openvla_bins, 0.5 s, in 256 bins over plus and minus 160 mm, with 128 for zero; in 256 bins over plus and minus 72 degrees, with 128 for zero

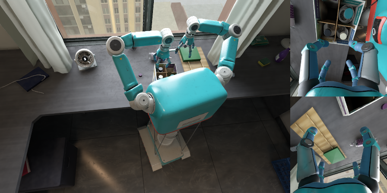R 291 -344 1201, -3 50 87, -38 -81 45, 126, tips 0 -71 123, 71 0 123, 0 70 123, -71 0 123. L 106 -223 1088, -6 52 85, 84 49 -24, 68, tips 0 41 123, 40 0 123, 0 -40 123, -40 0 123. Base. Camera 1930, 4 -50 -87

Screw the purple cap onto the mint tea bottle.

94 103 186 128 124 121 255 128 128 128 128 128 128 128 128 128 128 128 128 79 87 165 132 100 78 145 128 128 128 128 128 128 128 128 128 128 128 128 128 128 128
